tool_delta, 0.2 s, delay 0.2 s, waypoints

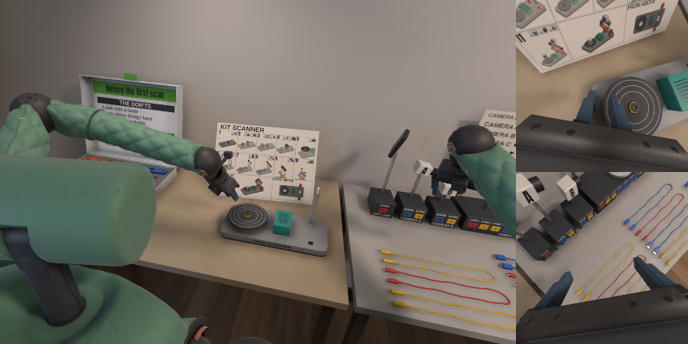R 595 424 646, 41 88 24, 71 -14 -69, 110. L -60 578 821, 34 85 40, 76 0 -65, 26. Base. Camera 679, 3 50 86, 100 -6 0

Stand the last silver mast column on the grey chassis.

R500500501 L490450491495489508500 B500500500
